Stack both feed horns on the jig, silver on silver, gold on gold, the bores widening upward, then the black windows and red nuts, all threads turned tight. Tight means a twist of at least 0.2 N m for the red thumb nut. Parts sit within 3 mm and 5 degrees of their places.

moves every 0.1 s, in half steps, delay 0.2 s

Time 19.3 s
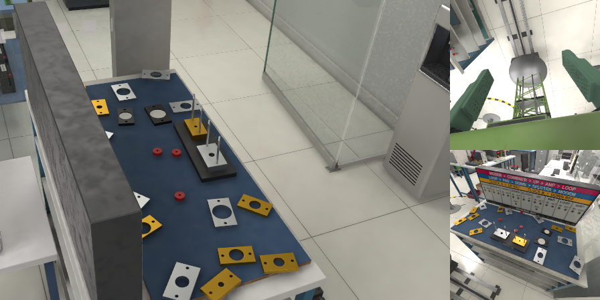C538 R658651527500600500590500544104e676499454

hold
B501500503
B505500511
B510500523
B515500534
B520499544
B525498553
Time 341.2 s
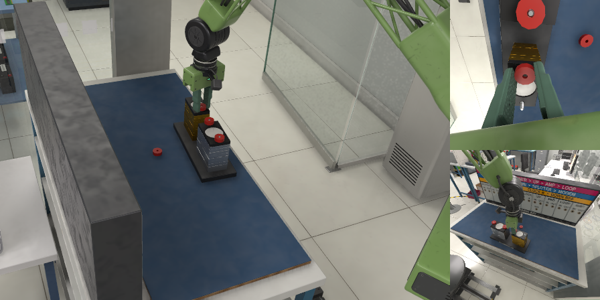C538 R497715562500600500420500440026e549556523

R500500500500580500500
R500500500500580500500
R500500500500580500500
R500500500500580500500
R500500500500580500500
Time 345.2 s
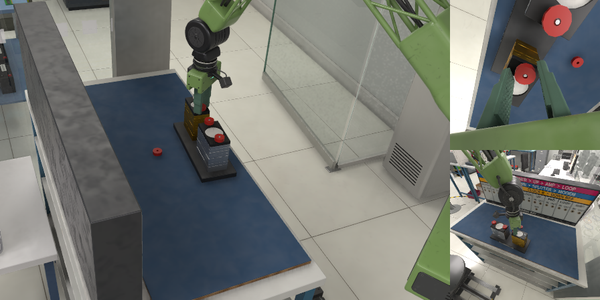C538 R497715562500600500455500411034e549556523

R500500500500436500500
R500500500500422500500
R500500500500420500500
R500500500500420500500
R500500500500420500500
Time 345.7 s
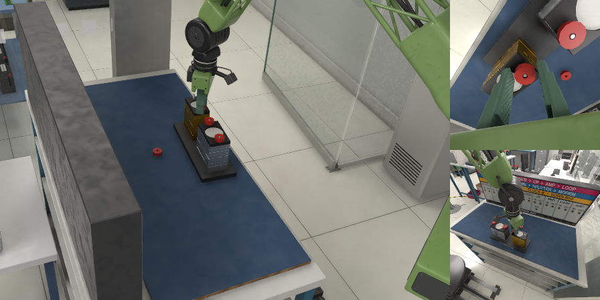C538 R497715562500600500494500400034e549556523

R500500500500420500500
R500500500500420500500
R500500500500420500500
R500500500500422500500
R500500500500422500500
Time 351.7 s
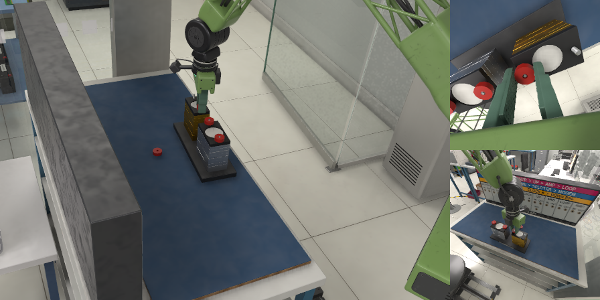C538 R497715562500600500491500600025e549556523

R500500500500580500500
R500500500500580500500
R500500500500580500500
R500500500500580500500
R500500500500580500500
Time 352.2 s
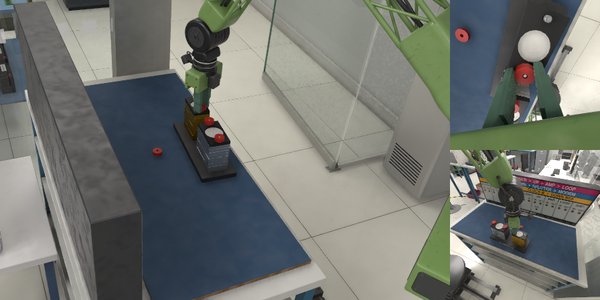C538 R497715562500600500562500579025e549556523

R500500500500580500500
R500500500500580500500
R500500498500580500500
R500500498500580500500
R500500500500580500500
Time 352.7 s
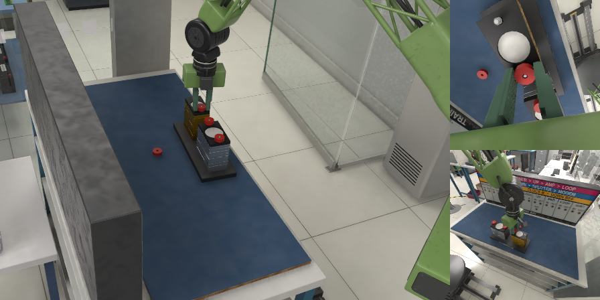C538 R497715562500600500599500514025e549556523

R500500500500580500500
R500500500500580500500
R500500500500580500500
R500500500500580500500
R500500500500580500500
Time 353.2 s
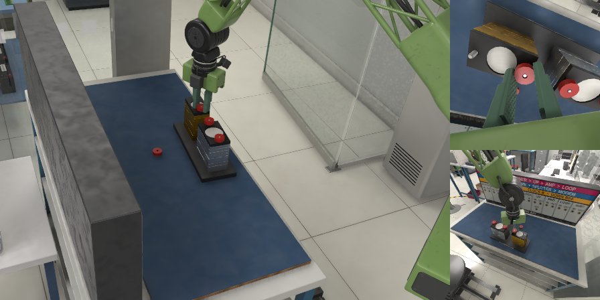C538 R497716562500600500582500442024e549556523

R500500500500580502500
R500500500500580502500
R500500500500578500500
R500500500500578500500
R500500500500580500500
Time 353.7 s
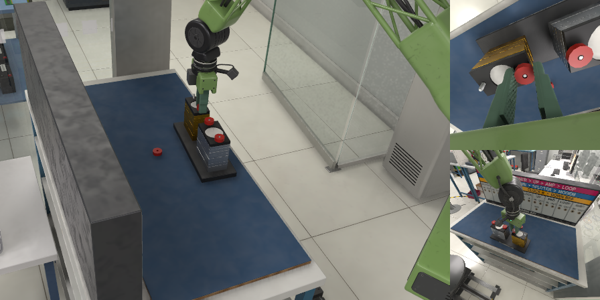C538 R497716562500600500519500402024e549556523

R500500500500576500510
R500500500500546500500
R500500500500516500500
hold
R500500500500494500500
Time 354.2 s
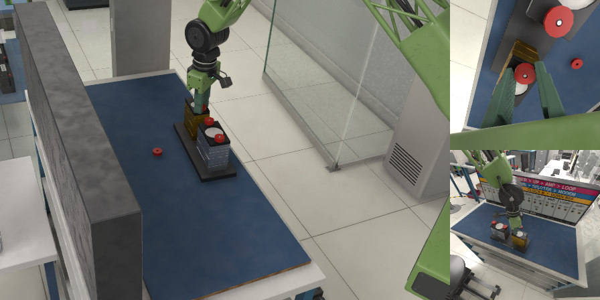C538 R497716562500600500456500410034e549556523

R500500500500466500500
R500500500500436500500
R500500500500422500500
R500500500500420500500
R500500500500420500500
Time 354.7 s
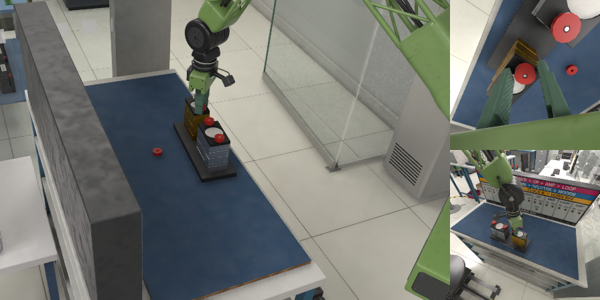C538 R497716562500600500479500402034e549556523

R500500500500420500500
R500500500500420500500
R500500500500420500500
R500500500500420500500
R500500500500420500500
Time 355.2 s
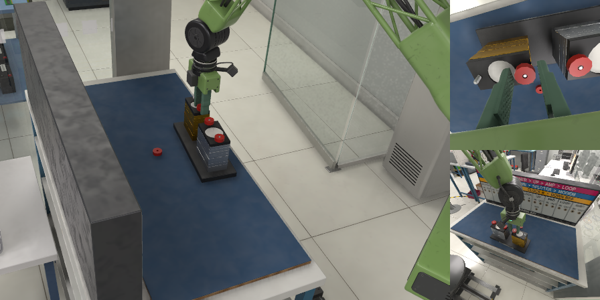C538 R497716562500600500552500415034e549556523

R500500500500420500500
R500500500500422500500
R500500500500422500500
R500500500500420500500
R500500500500420500500
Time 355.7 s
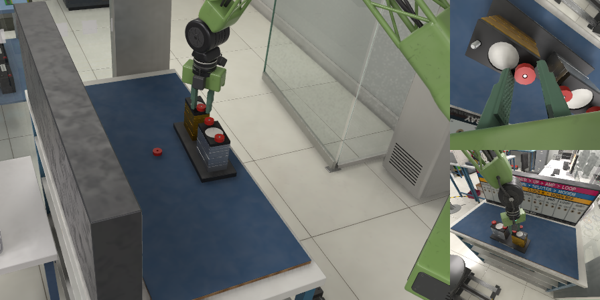C538 R497716562500600500594500467034e549556523

R500500500500420500500
R500500500500420500500
R500500500500420500500
R500500500500420500500
R500500500500420500500
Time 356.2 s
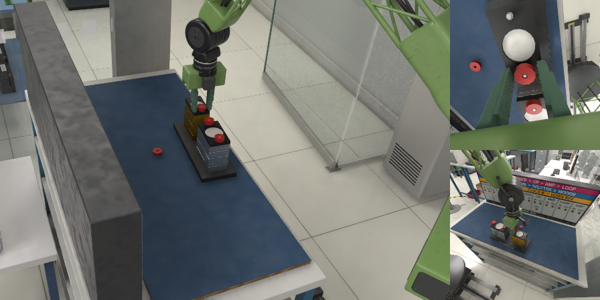C538 R497716562500600500588500547034e549556523

R500500500502420500500
R500500500502420500500
R500500498500422500500
R500500500500422500500
R500500500500420500500
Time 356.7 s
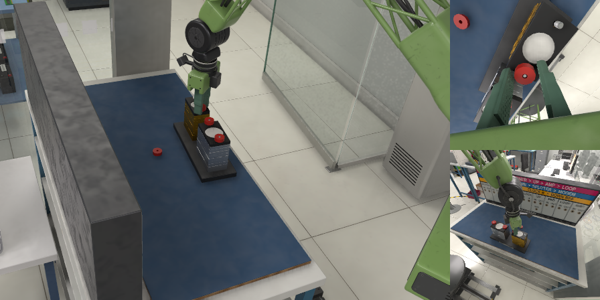C538 R497716562500600500531500595034e549556523

R500500500500420500500
R500500500500420500500
R500500500500420500500
R500500500500420500500
R500500500502420500500
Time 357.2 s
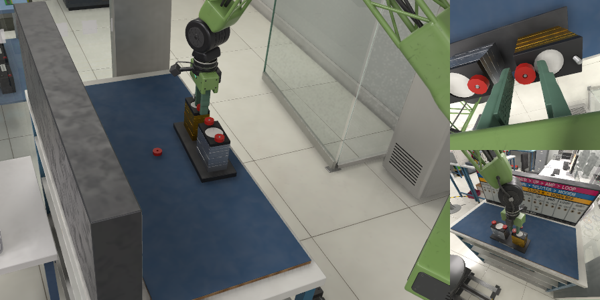C538 R497716562500600500457500591034e549556523

R500500500502420500500
R500500500500420500500
R500500500500422500500
R500500500500422500500
R500500500500420500500
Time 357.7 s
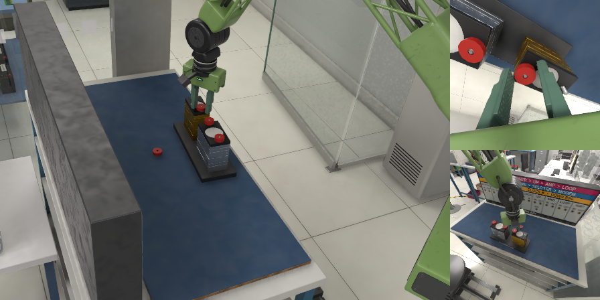C538 R497716562500600500407500536034e549556523

R500500500500420500500
R500500500500420500500
R500500500500420500500
R500500500500426500500
R500500500500454500500
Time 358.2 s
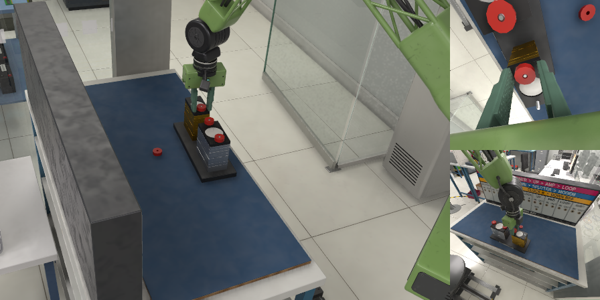C538 R497715562500600500407500462034e549556523

hold
R500500500500498500500
R500500500500500500466
hold
hold
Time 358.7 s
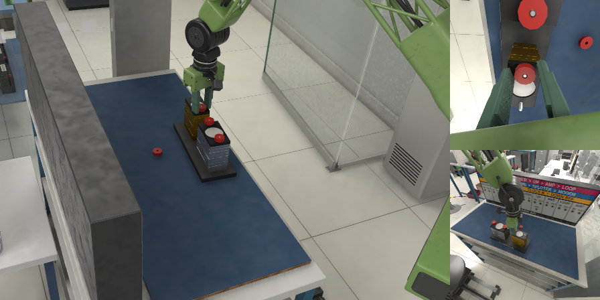C538 R497716562500600500427500432034e549556523

hold
hold
hold
R500500500500534500500
R500500500500568500500
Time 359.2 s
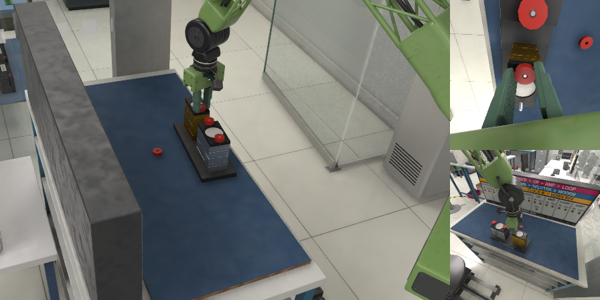C538 R497716562500600500427500432026e549556523

R500500500500580500500
R500500500500580500500
R500500500500580500500
R500500500500580500500
R500500500500578500500
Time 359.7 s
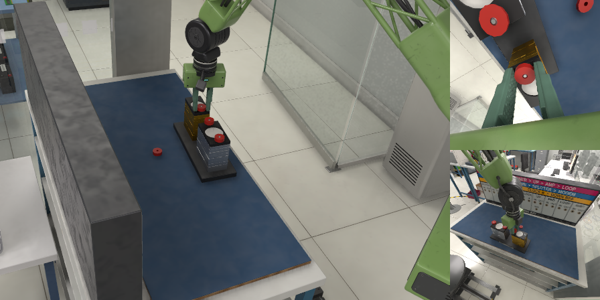C538 R497716562500600500402500481026e549556523

R500500500500578500500
R500500500500580500500
R500500500500580500500
R500500500500580500500
R500500500500580500500
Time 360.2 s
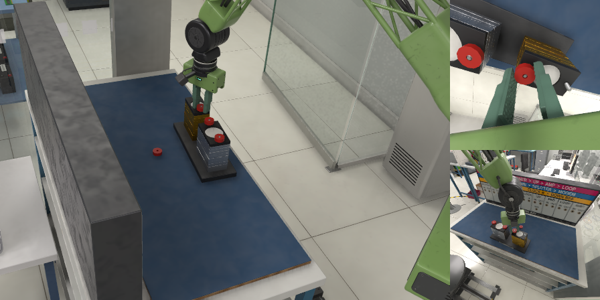C538 R497716562500600500420500560026e549556523

R500500500500580500500
R500500500500580500500
R500500500500580500500
R500500500500580500500
R500500500500580500500
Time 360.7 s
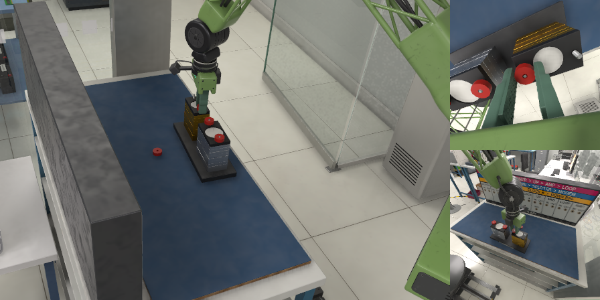C538 R497716562500600500476500597026e549556523

R500500500500580500500
R500500500500580500500
R500500500500580500500
R500500500500580500500
R500500500500580502500
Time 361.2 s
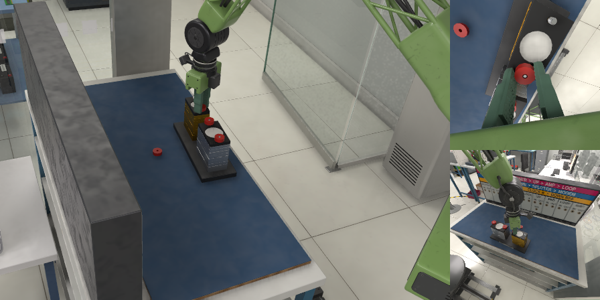C538 R497716562500600500556500583026e548556523

R500500500500580502500
R500500500500580500500
R500500500498580500500
R500500500498580500500
R500500500500580500500
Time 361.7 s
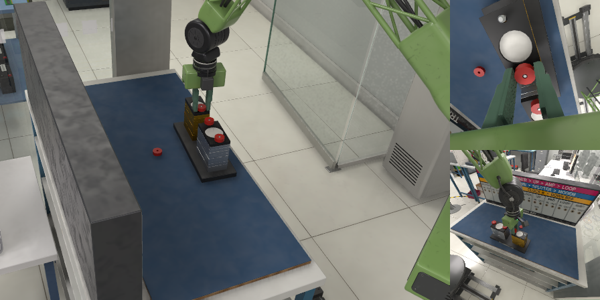C538 R497716562500600500598500522026e549556523

R500500500500580500500
R500500500500580500500
R500500500500580500500
R500500500500580500500
R500500500500578500500
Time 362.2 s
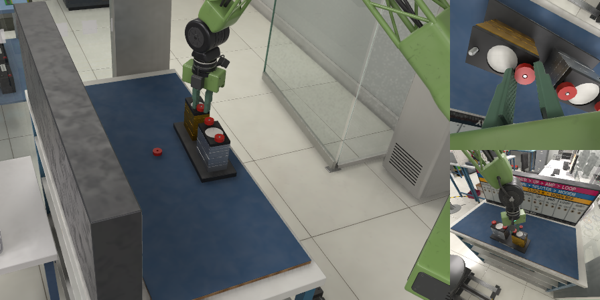C538 R497716562500600500586500449026e549556523

R500500500500578500500
R500500500500580500500
R500500500500580500500
R500500500500580500500
R500500500500580500500
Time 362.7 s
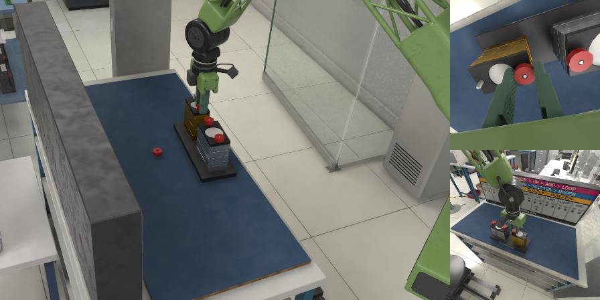C538 R497716562500600500527500404026e549556523

R500500500500580500500
R500500500500574500510
R500500500500546500508
R500500500500516500500
hold
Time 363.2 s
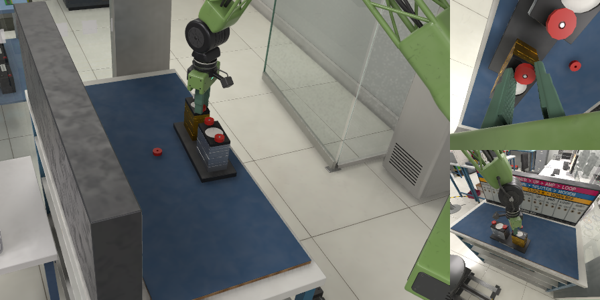C538 R497716562500600500462500407027e549556523

R500500500500494500500
R500500500500466500500
R500500500500436500500
R500500500500424500500
R500500500500420500500
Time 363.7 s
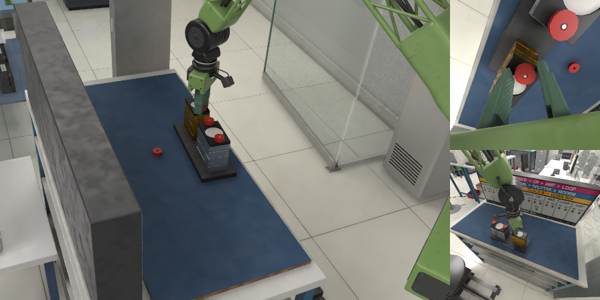C538 R497716562500600500472500404034e549556523

R500500500500420500500
R500500500500420500500
R500500500500420500500
R500500500500420500500
R500500500500420500500
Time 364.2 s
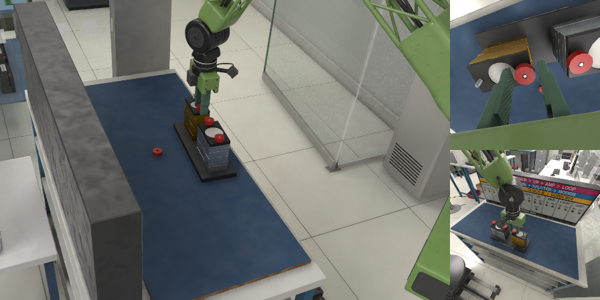C538 R497716562500600500545500411034e549556523

R500500500500422500500
R500500500500422500500
R500500500500420500500
R500500500500420500500
R500500500500420500500
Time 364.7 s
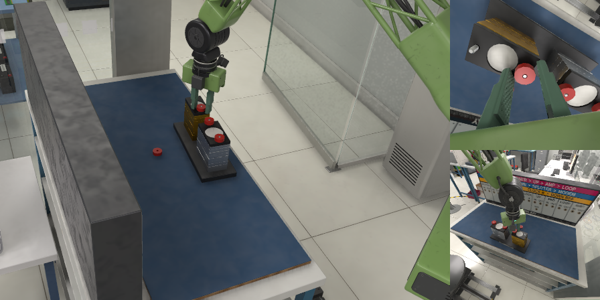C538 R497716562500600500591500459034e549556523

R500500500500420500500
R500500500500420500500
R500500500500420500500
R500500500500420500500
R500500500500420500500
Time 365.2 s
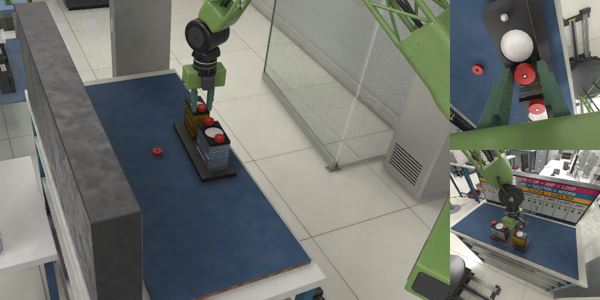C538 R497716562500600500591500541034e549556523

R500500500500422500500
R500500500500422500500
R500500500500420500500
R500500500500420500500
R500500500500420500500
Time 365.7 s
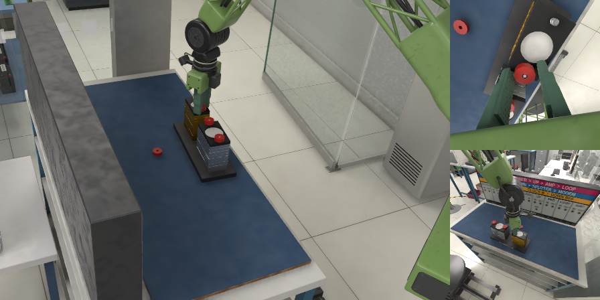C538 R497716562500600500539500592034e549556523

R500500500500420500500
R500500500500420500500
R500500500500420500500
R500500500500420500500
R500500500500420500500
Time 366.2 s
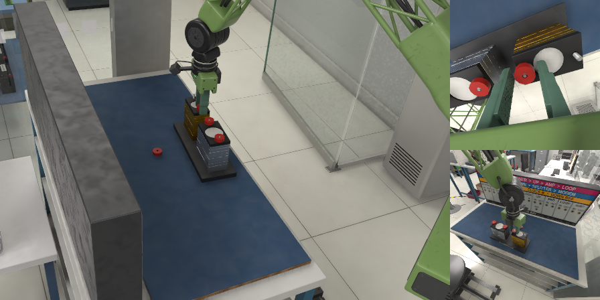C538 R497716562500600500464500593034e549556523

R500500500500420500500
R500500500500422500500
R500500500500422500500
R500500500500420500500
R500500500500420502500
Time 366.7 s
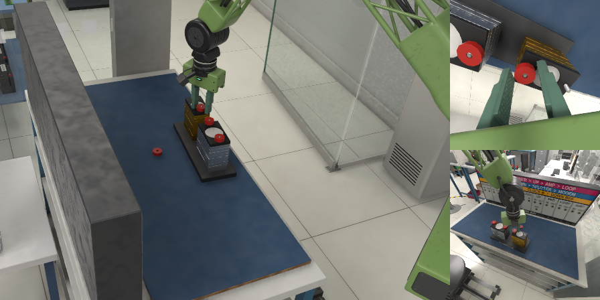C538 R497716562500600500413500550034e549556523

R500500500500420502500
R500500500500420500500
R498500500502420500500
R500500500500420500500
R500500500500426500500
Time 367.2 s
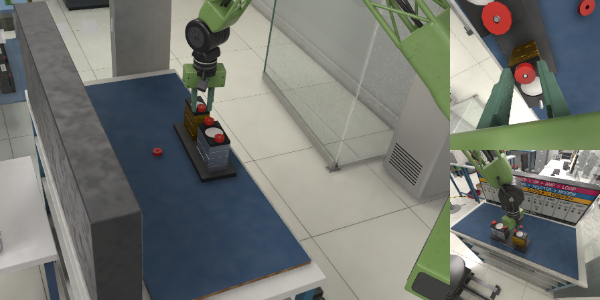C538 R497716562500600500405500469034e549556523

R500500500500454500500
hold
hold
R500500500500500500466
hold
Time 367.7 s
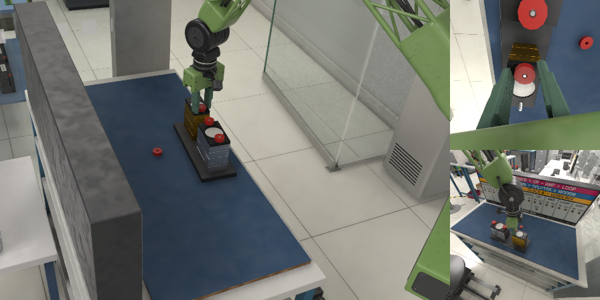C538 R497716562500600500427500432034e549556523

hold
hold
R500500500
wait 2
R500500500500536500500
R500500500500570500500
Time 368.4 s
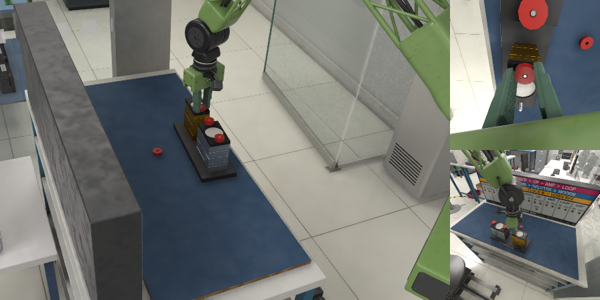C538 R497716562500600500427500432025e549556523

R500500500500580500500
R500500500500582500500
R500500500500582500500
R500500500500582500500
R500500500500582500500
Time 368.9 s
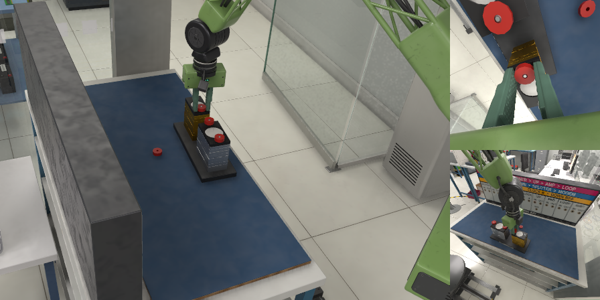C538 R497716562500600500402500482025e549556523

R500500500500582500500
R500500500500582500500
R500500500500582500500
R500500500500582500500
R500500500500582500500
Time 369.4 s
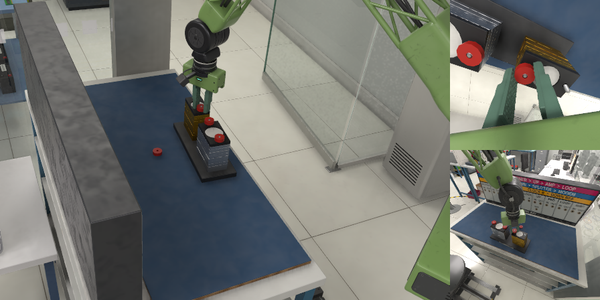C538 R497716562500600500417500556025e549556523

R500500500500584500500
R500500500500584500500
R500500500500582500500
R500500500500582500500
R500500500500582500500
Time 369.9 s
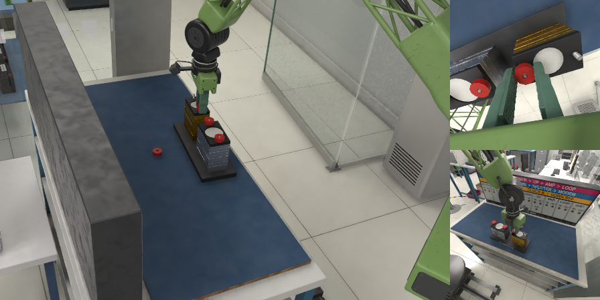C538 R497716562500600500481500598025e549556523

R500500500500582500500
R500500500500582500500
R500500500500584500500
R500500500500584500500
R500500500500582500500
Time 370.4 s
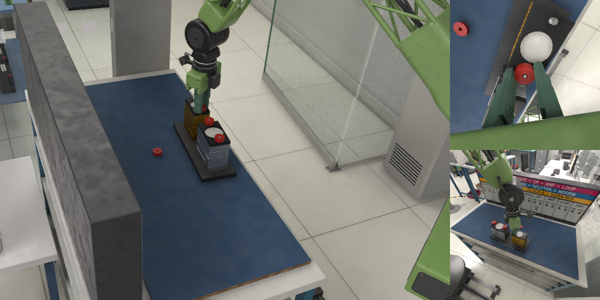C538 R497716562500600500554500584025e549556523

R500500500500582500500
R500500500500582500500
R500500500500582500500
R500500500500584500500
R500500500500584500500
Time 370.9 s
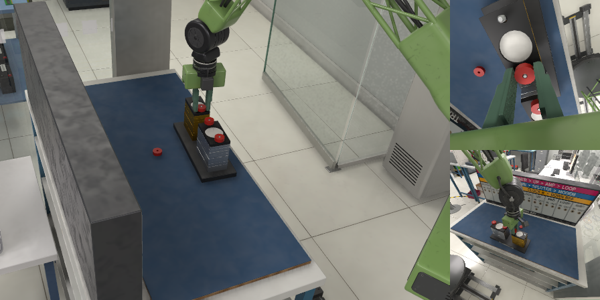C538 R497716562500600500598500522025e549556523

R500500500500582500500
R500500500500582500500
R500500500500584500500
R500500500500584500500
R500500500500584500500
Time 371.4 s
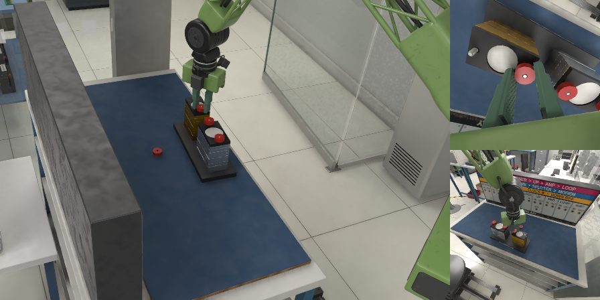C538 R497716562500600500585500447026e549557523

R500500500500584500500
R500500500500582500500
R500500500500582500500
R500500500500584500500
R500500500500562500500
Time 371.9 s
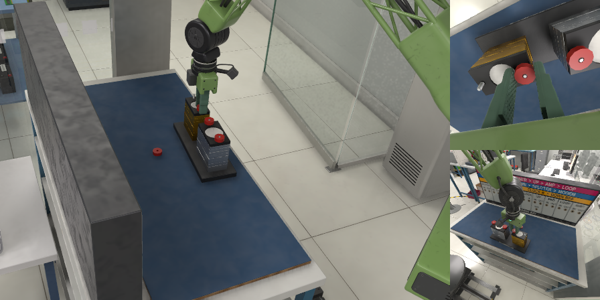C538 R497716562500600500523500403027e549557523

R500500500500528500500
hold
hold
R500500500500528500500
R500500500500552500500
